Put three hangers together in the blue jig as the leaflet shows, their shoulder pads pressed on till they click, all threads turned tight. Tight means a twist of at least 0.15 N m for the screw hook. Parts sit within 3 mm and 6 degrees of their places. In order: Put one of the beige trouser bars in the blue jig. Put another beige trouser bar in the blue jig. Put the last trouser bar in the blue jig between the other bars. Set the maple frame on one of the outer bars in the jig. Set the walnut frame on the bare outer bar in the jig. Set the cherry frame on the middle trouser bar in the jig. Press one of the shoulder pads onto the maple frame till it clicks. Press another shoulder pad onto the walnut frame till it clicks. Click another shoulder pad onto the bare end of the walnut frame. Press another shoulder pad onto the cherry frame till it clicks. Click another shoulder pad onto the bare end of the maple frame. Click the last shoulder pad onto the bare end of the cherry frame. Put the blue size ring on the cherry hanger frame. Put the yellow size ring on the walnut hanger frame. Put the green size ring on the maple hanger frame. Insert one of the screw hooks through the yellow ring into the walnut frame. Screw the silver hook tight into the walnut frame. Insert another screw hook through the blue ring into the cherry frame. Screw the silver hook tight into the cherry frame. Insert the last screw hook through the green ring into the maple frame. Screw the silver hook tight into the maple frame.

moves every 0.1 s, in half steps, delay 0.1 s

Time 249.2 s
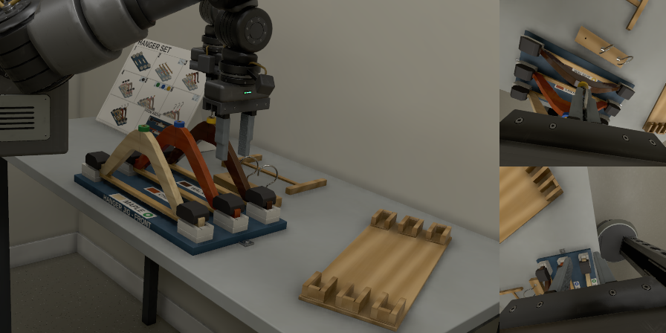C517 R500578518500600500427500432039e514487463 L486578607500600500576500435003e438481636

L500500500500628500500
L500500500500628500500
L500500500500628500500e500502500
L498500500502626500500
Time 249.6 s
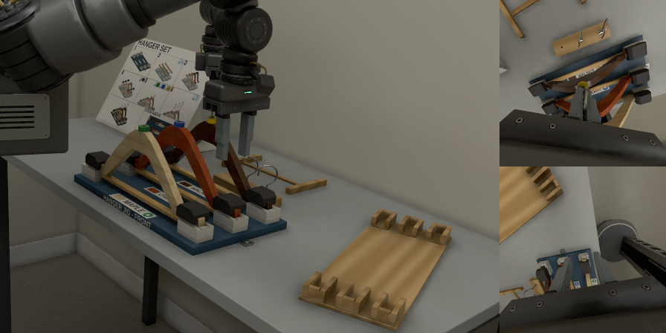C517 R500578519500600500427500432039e514487463 L486579607500600500502500400003e437478634

L500500500502626500500e501508504
L500500502500626500500
L500500502500628500500
L500500500502628500500e502500498
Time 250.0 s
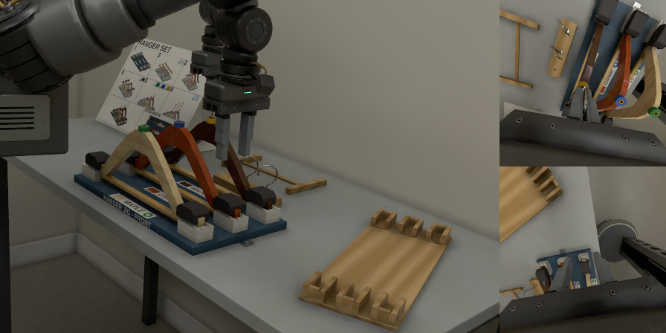C517 R500578518500600500427500432039e514487463 L486579607500600500428500431003e437479635

L500500498502628500500
L500500500500626500500e503506505
L500500502500626502500e502502500
L500500500500626500500
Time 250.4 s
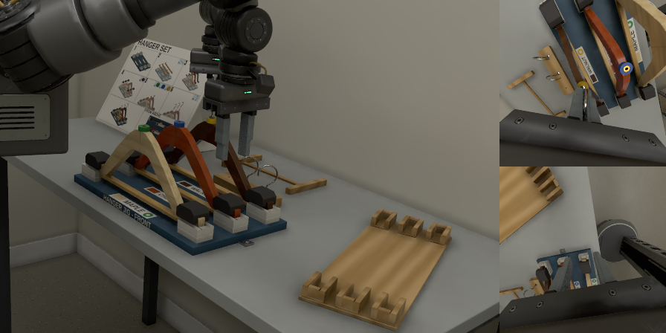C517 R500578518500600500427500432039e514487463 L486579607500600500400500507003e437479635

L498500500500620500500
L498500500500582500500
L500500500500538500500
L500500500
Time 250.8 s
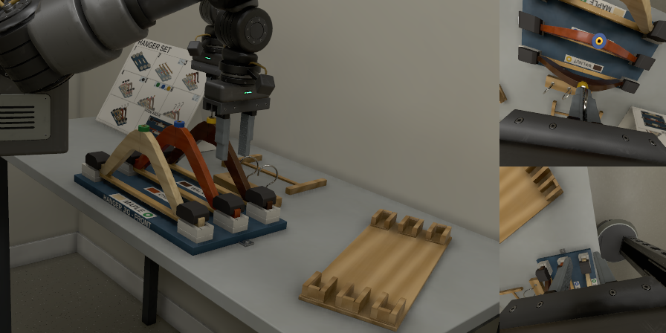C517 R500578518500600500427500432039e514487463 L486579607500600500431500572003e437478634

hold
hold
L500500500500500500540
L500500500500500500540
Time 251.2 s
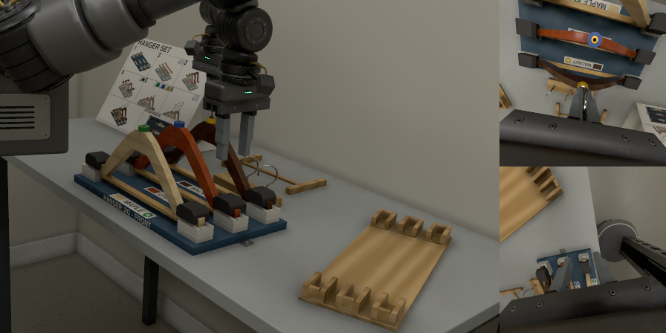C517 R500578518500600500427500432039e514487463 L486579607500600500434500575003e437477633

L500500500500500500540
L500500500500500500538
hold
hold
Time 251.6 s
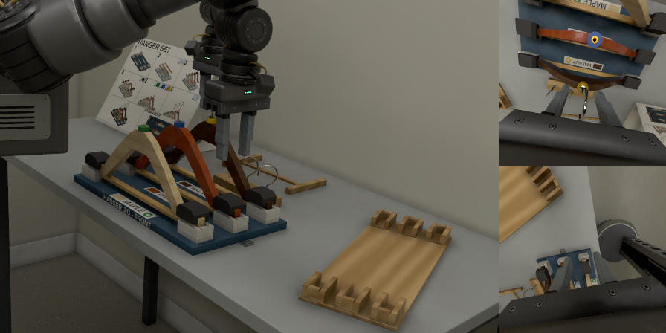C517 R500578518500600500427500432039e514487463 L486579607500600500434500575058e437478633

hold
hold
L500500500500474500500
L500500500500430500500
L500500500500392500500
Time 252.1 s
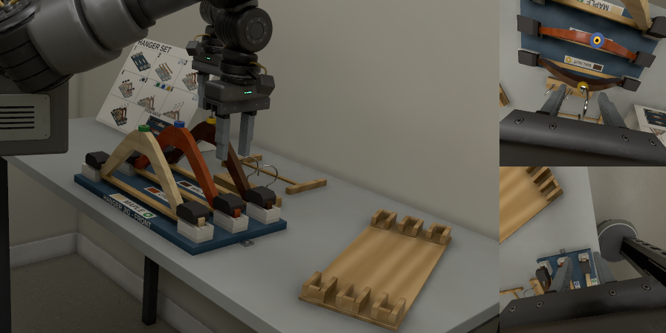C517 R500578518500600500427500432039e514487463 L486579607500600500427500568060e437478634

L498500500500378500500
L498500500500374500500e502516512
L500500500500372500500
L500500500502372500500
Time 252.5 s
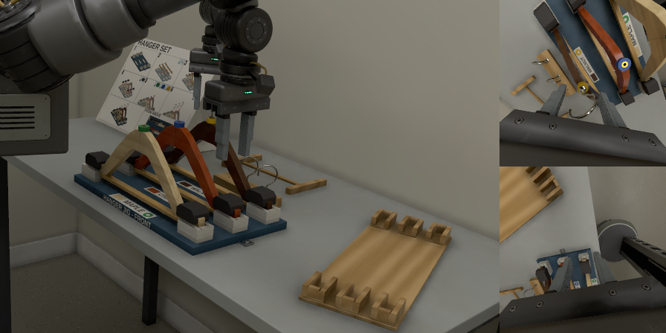C517 R500578519500600500427500432039e514487463 L486579607500600500400500495060e438481637

L500500500500374500500
L500500500500374498500
L500500502500374498500
L500500500500374500500e505516509
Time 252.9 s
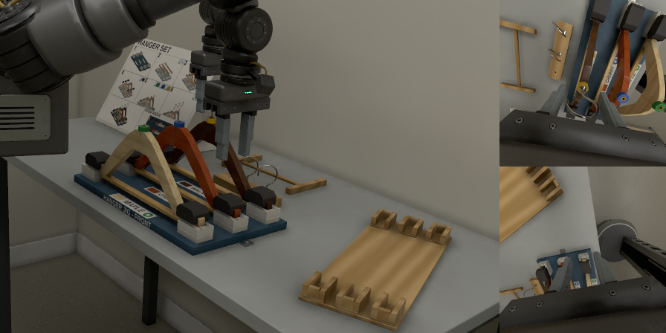C517 R500578518500600500427500432039e514487463 L486579607500600500436500423060e439485640

L500500500500372500500
L500500498500374500500
L498500500500372500500
L498500500500372500500e502508502
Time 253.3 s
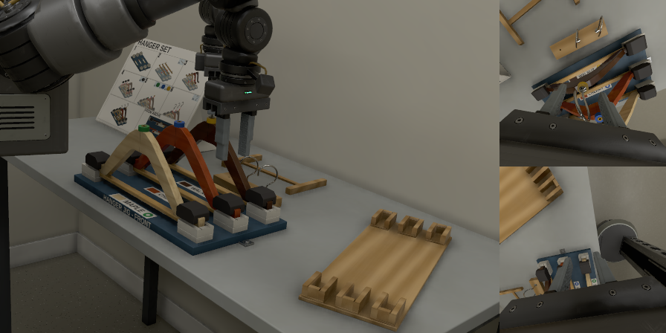C517 R500578518500600500427500432039e514487463 L486579607500600500513500401060e439489642

L500500502500372500500e501496496
L500500500500374500500
L500498498500374500500e502502500
L498500500500374500500e500498498
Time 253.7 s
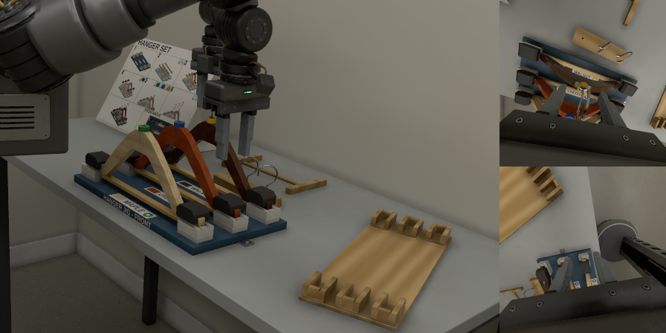C517 R500578518500600500427500432039e514487463 L486579607500600500583500444060e440490642

L500500500500372500500
L498500500500374500500e500500500
L500500500500374500500e500498498
L500500500500374500500
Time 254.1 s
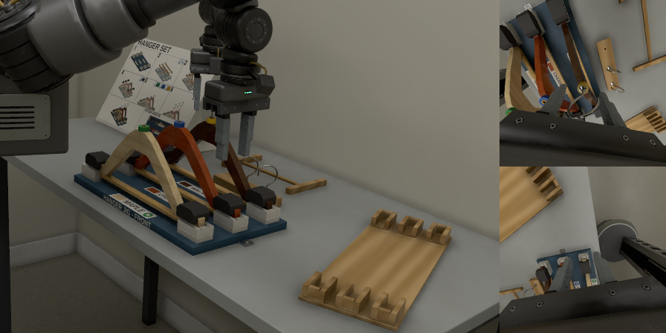C517 R500578519500600500427500432039e514487463 L486579607500600500597500523060e440491643

L500500500500374500500e500502500
L500500500500372500500e498496498
L500500502500372500500
L498498498500372500500e503510505
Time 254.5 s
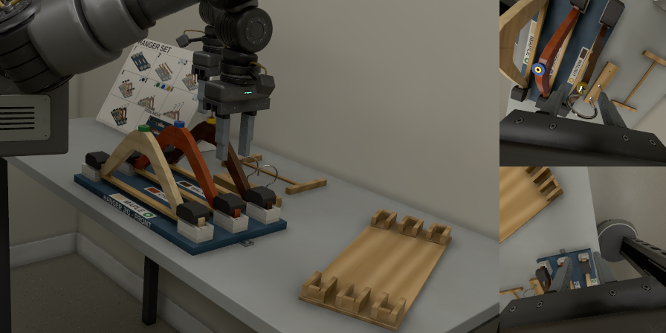C517 R500578519500600500427500432039e514487463 L486579607500600500548500588060e440490642

L498500500500374500500e501508504
L500500500500398500500e499492496
L500500500500442500500
L500498500
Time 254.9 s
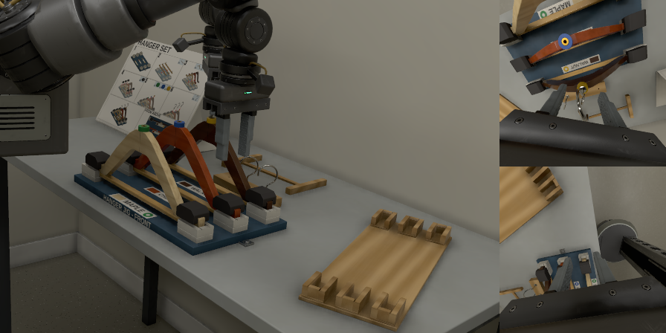C517 R500578519500600500427500432039e514487463 L486579607500600500476500597060e440491643

hold
hold
L500500500500500500460
L500500500500500500460
L500500500500500500460
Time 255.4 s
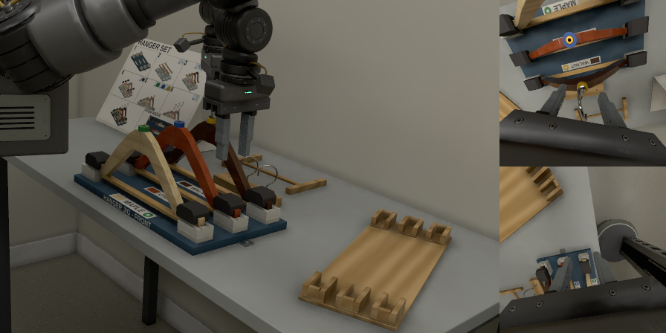C517 R500578519500600500427500432039e514487463 L486579607500600500473500596054e440490642

L500500500500500500460
L500500500500500500460
hold
hold
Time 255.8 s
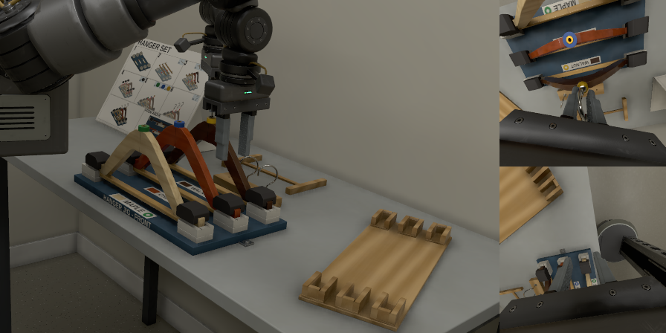C517 R500578518500600500427500432039e514487463 L486579607500600500473500596004e440490642

hold
L498500500500508500500
L498500500500546500500
L500500500500588500500e497484491
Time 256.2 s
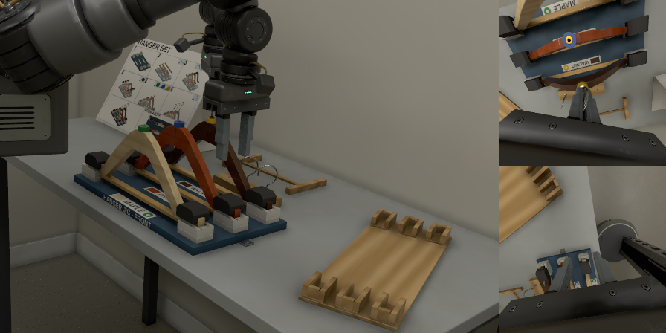C517 R500578518500600500427500432039e514487463 L486579607500600500482500598003e439490642

L500500500500616500500
L500500500500624500500
L498500500500626500500e496478487
L500500500500626500500
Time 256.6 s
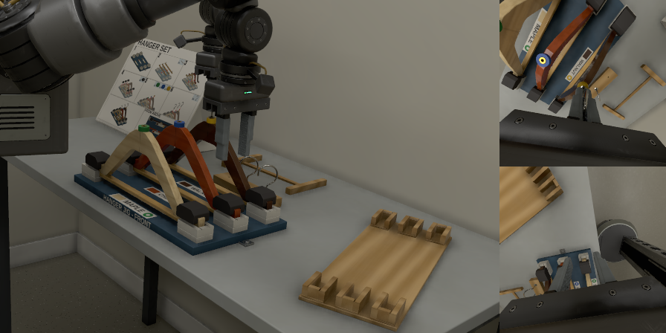C517 R500578518500600500427500432039e514487463 L486579607500600500548500588003e439487641

L500500500500626500500
L500500500500626500500e496480485
L500500500500626500500
L500500500500626500500
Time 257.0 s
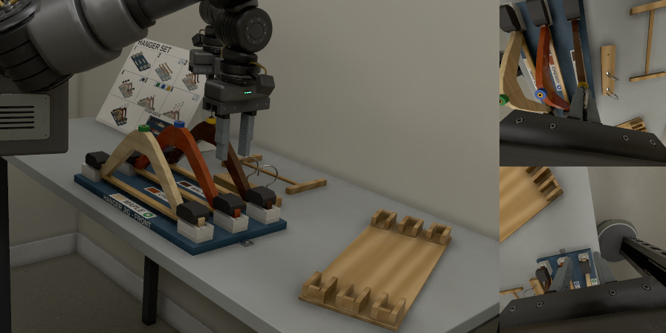C517 R500578518500600500427500432039e514487463 L486579607500600500597500524003e438484638

L500500500500624500500e497480483
L500500500500626500500
L500500500500626500500e499492492
L500500500500626500500
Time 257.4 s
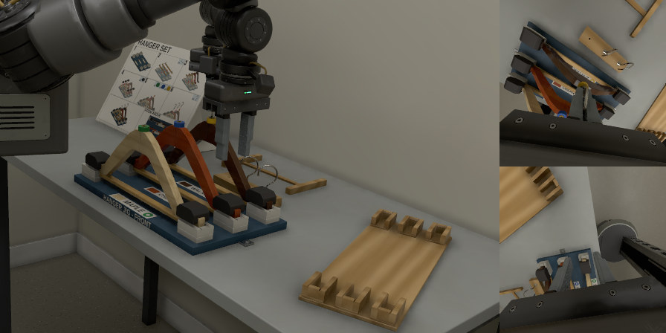C517 R500578518500600500427500432039e514487463 L486579607500600500584500445003e438480635

L500500500500626500500e500502500
L500500500500626500500e500500500
L500500500500626500500
L500500500502620500500e502502500
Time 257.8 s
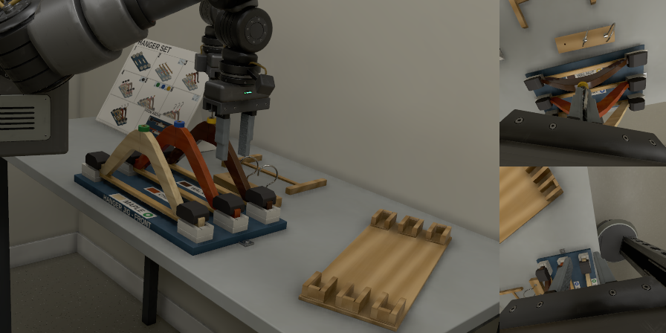C517 R500578518500600500427500432039e514487463 L486579607500600500517500401003e438480635

L500500500502582500500
L498500500500536500500
L500500502
hold
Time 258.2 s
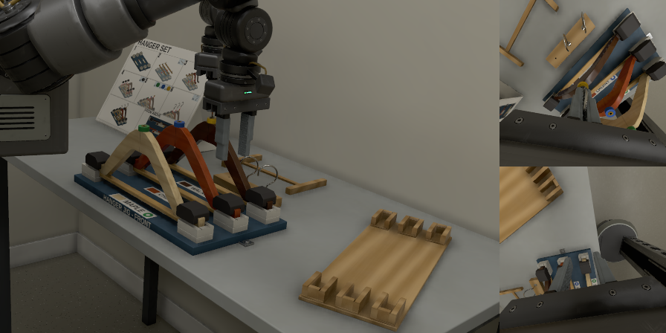C517 R500578518500600500427500432039e514487463 L486579607500600500471500404003e438480635

hold
L500500500502528500504
L500500500502554500500
L500500500502572500500
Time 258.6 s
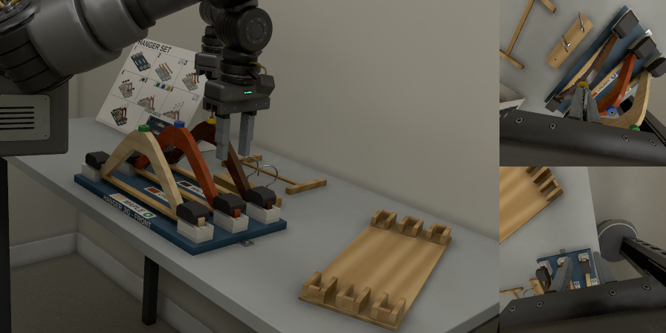C517 R500578518500600500427500432039e514487463 L486579607500600500462500408004e438480635

L500500500502574500500e502504502
L500500500502576500500
L500500500500572500500
L500500500500548500500
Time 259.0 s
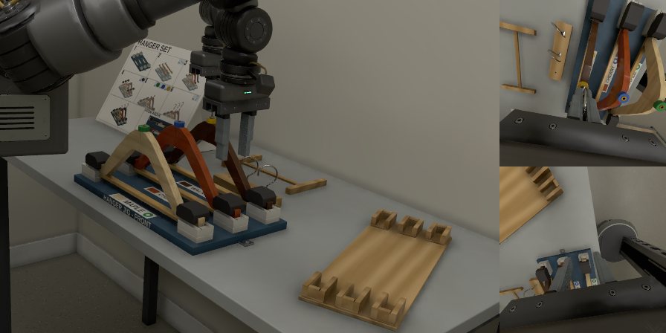C517 R500578519500600500427500432039e514487463 L486579607500600500420500440005e438479635

L498500500500524500504
L498500500500508500504
hold
hold
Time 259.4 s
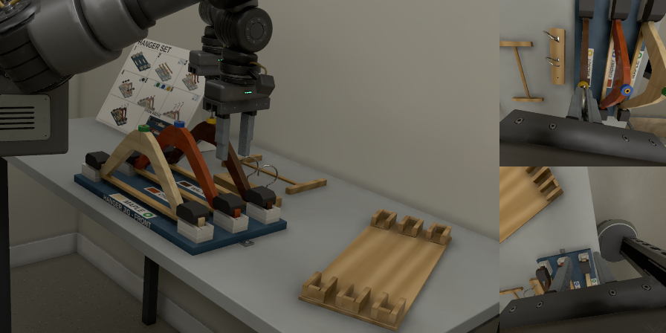C517 R500578518500600500427500432039e514487463 L486579607501600500415501447006e437479635

hold
hold
L498500500500502502524
hold
L500500500
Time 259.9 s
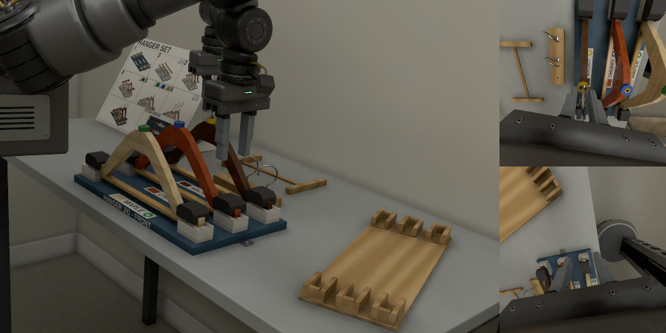C517 R500578518500600500427500432039e514487463 L486579607500600500415500448027e437479635

hold
L500486500
L500462500
L500436500
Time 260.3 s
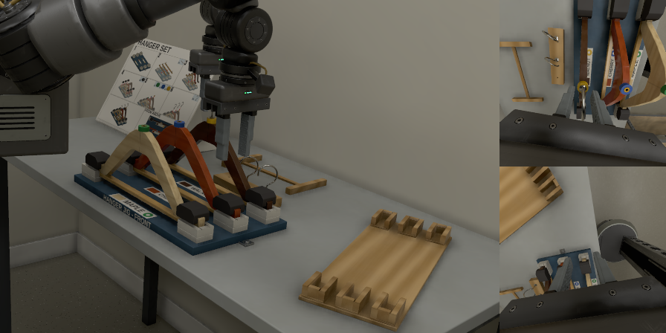C517 R500578518500600500427500432039e514487463 L486578607500600500414500448030e438479634

L500416498
L500414498500494500500
L504422499500482500500
L518442499500470500500
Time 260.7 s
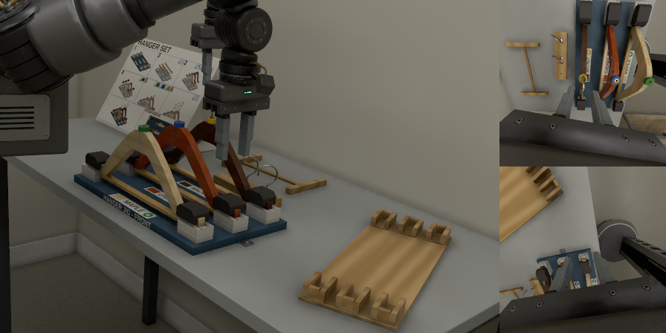C517 R500578518500600500427500432039e514487463 L486563607500600500416500446030e432471632

L537458498500460500500
L556478495500456500500
L570496491500456500500
L578516492500456500500
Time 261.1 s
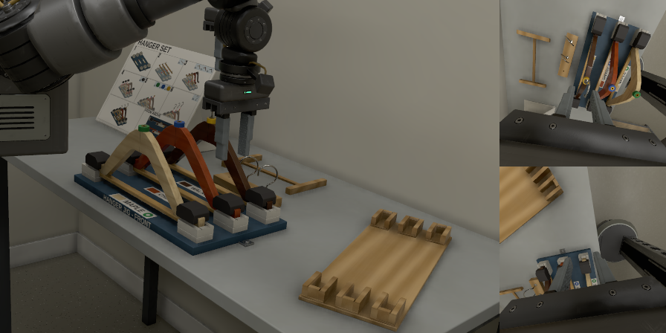C517 R500578519500600500427500432039e514487463 L494555606500600500432500427030e433469628

L581534491500456500500
L578550492502456500500
L574560494502456500500
L566570494500456498500
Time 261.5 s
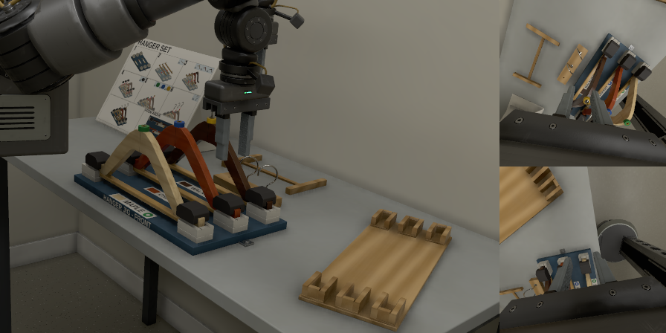C517 R500578518500600500427500432039e514487463 L509562604499600500456500410030e445478619

L558580495500454498500
L543592497500454498500
L531602499502456498500
L518610499500456498500
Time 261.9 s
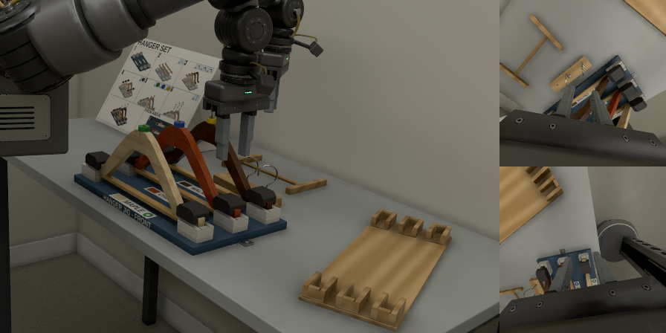C517 R500578518500600500427500432039e514487463 L519580603499600500488500401030e458496613

L510612500500458498500
L504602501500462498500
L502580500500472500500
L500550500500484500500
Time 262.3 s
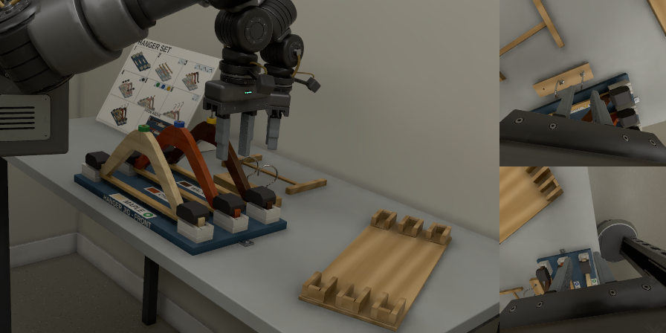C517 R500578519500600500427500432039e514487463 L521598603500600500511500401030e461508614

L500524500
hold
hold
hold
L500516502500498500500
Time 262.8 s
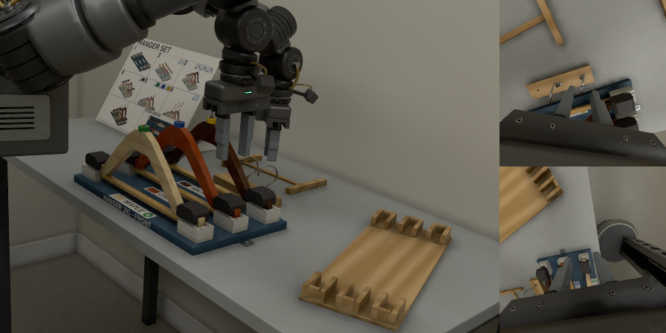C517 R500578518500600500427500432039e514487463 L521602603500600500515500401030e462513615

L498534502
L498550502
L500552502
L500554500
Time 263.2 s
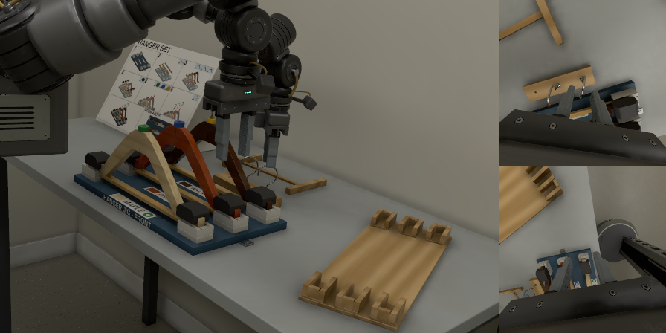C517 R500578518500600500427500432039e514487463 L521608604499600500516500401030e463516615

L500554500
L498550500
L500542500
L500526500
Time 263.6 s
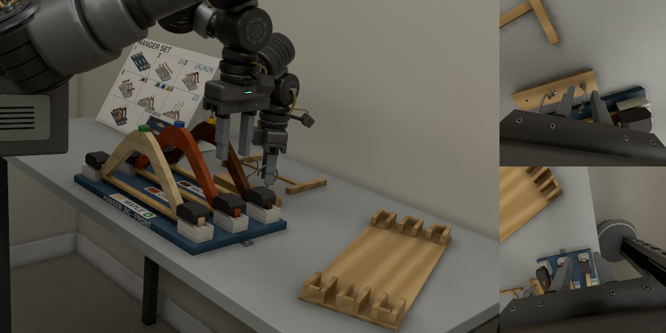C517 R500578518500600500427500432039e514487463 L521618604499600500516500401030e464524614

L500510500
hold
hold
hold
L500500500500500500470
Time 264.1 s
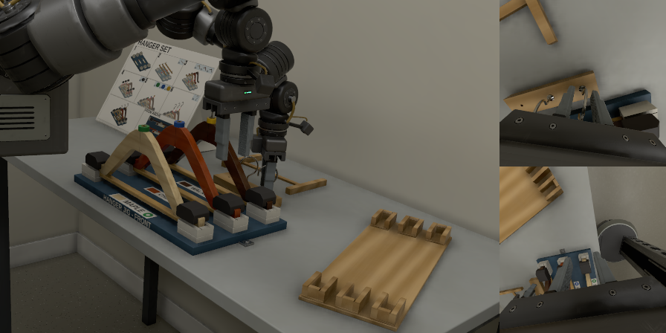C517 R500578518500600500427500432039e514487463 L521621604500600500516500401030e464526614

hold
hold
hold
hold
hold
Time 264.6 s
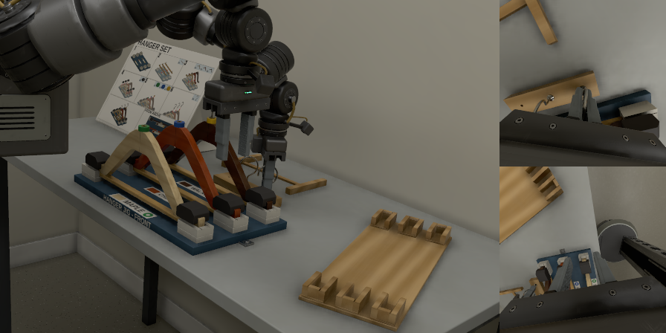C517 R500578518500600500427500432039e514487463 L521621604500600500516500401004e464526614

L500496500
L500480500
L498458500
L496430497500504498500
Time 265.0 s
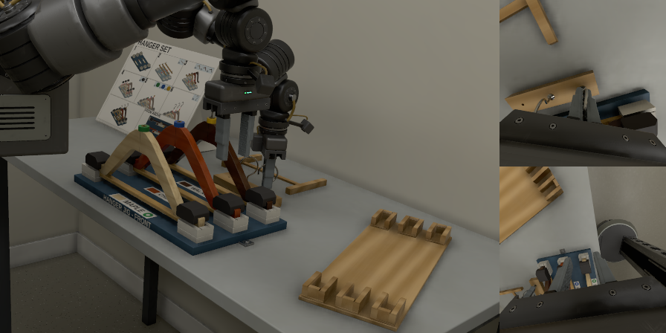C517 R500578518500600500427500432039e514487463 L521619604500600500516500401003e464525614

L493412491500512500500
L485396477500520500500
L474394461500526502500
L461398443500532500500
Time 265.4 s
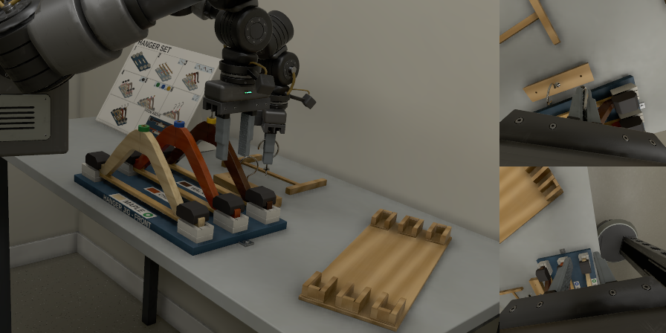C517 R500578519500600500427500432039e514487463 L519602601501600500508500400003e462514616

L448408431500536502500
L438414429500540502500e473428506
L431416436500540502500
L422416453500542502500
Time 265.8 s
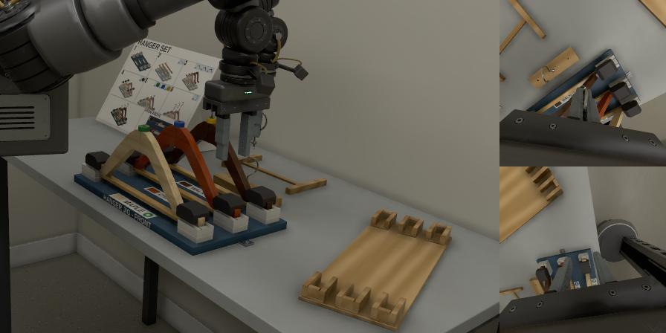C517 R500578518500600500427500432039e514487463 L508583587501600500481500402003e456495617

L412418470500542502500
L400426492498544502500
L393436511498542502500
L390448529500542502500
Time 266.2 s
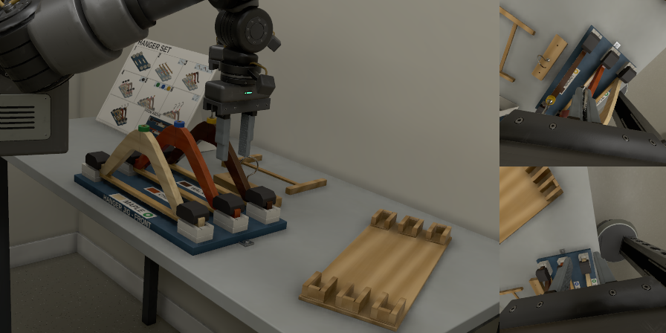C517 R500578518500600500427500432039e514487463 L492570584501600500457501410003e449485622

L393462535500540502500
L407486534500540502500
L429510527500538502500
L459528516500532502500
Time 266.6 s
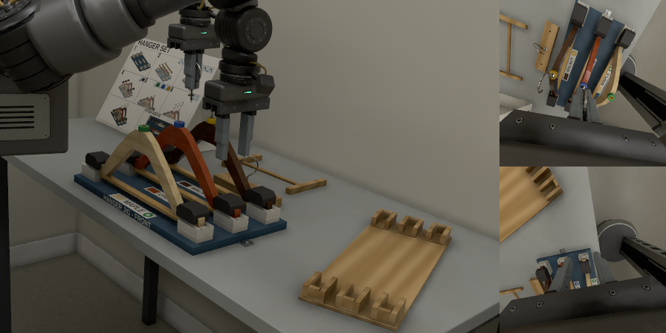C517 R500578519500600500427500432039e514487463 L473564590501600500435501424003e436477635

L483534507500522502500
L496524501e504508501
hold
hold
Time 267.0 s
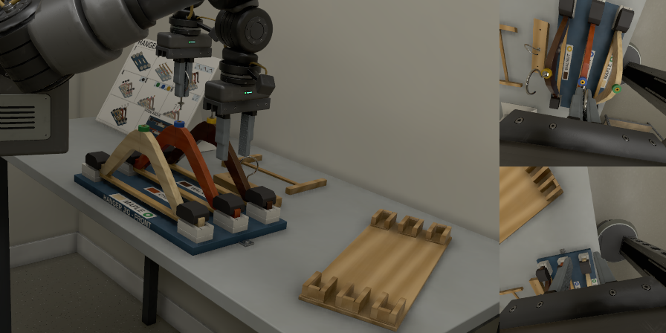C517 R500578519500600500427500432039e514487463 L470569591500600500426500433003e435479639

hold
L500500500
L500506500
L500516500
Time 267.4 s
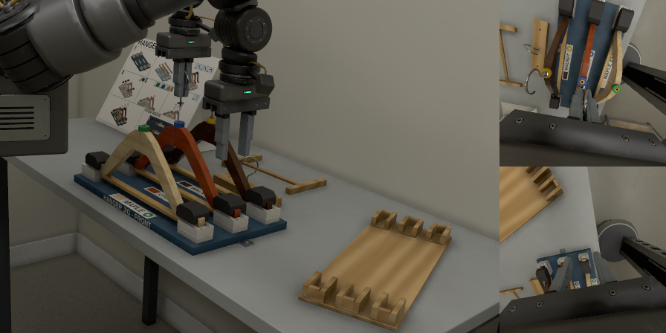C517 R500578518500600500427500432039e514487463 L470569591500600500426500433003e434479638

L498522502
L496526501
L498522502
L498516500
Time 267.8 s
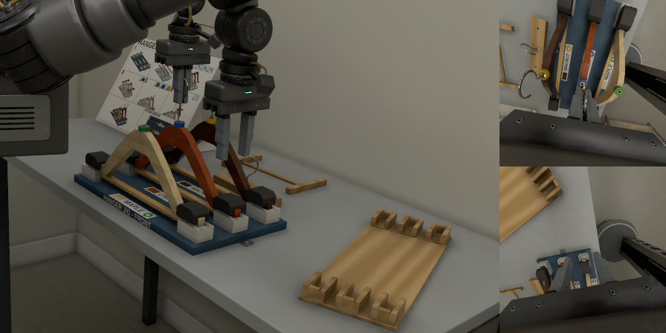C517 R500578518500600500427500432039e514487463 L469573591500600500426500433003e436481639

L500510500
L500508500
L500508500
L500508500
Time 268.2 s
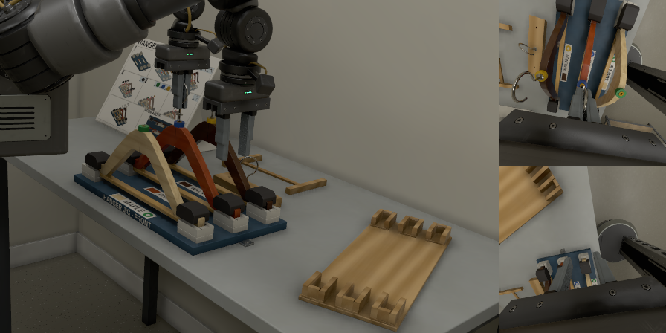C517 R500578518500600500427500432039e514487463 L469575591500600500426500433003e437483639

L498508502
hold
hold
hold
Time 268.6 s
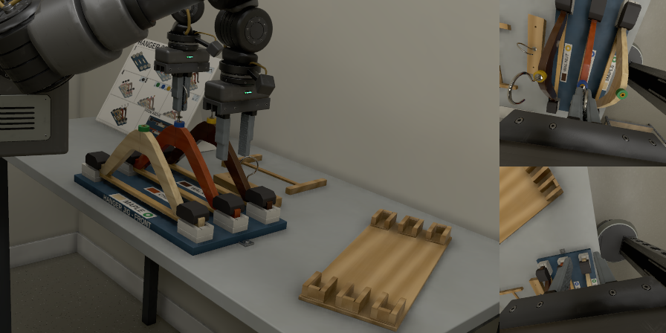C517 R500578518500600500427500432039e514487463 L469577592500600500426500433003e438484639

L500502500
L500504500
L500506500
L500504500500508500500
L500502500500542500500
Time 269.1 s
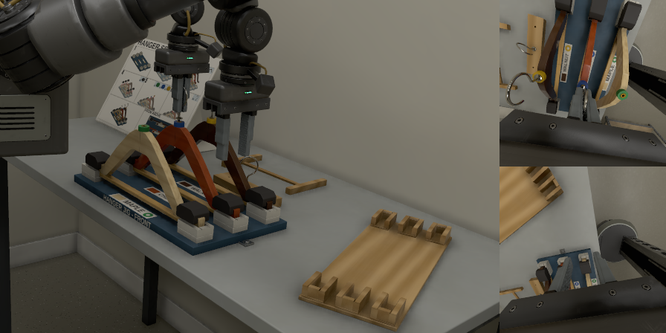C517 R500578518500600500427500432039e514487463 L469577591500600500426500433003e438484639

L500502500500582500500
L500502500500610500500e497490495
L500502500500618500500
L500502500500616500500
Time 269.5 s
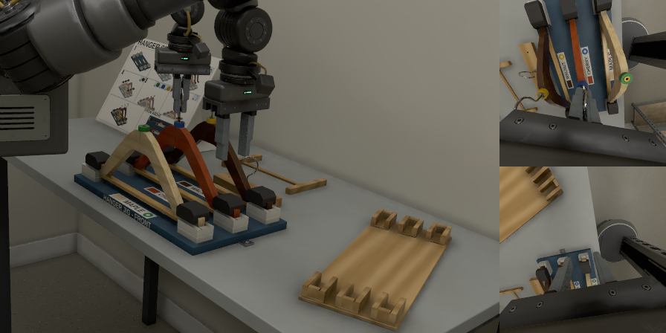C517 R500578518500600500427500432039e514487463 L469577591500600500401500490003e438483638

L500502500500616500500
L500502500500618502500e499490494
L500502500500618502500
L500502500500616502500
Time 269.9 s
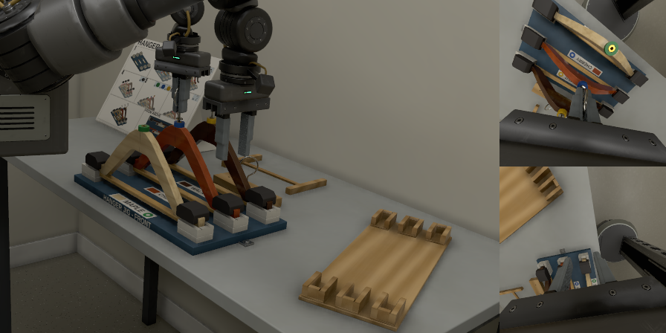C517 R500578519500600500427500432039e514487463 L469577591500600500421500561003e437481638

L498502500500610500500
L498502500500574500500
L500502500500534502500
hold
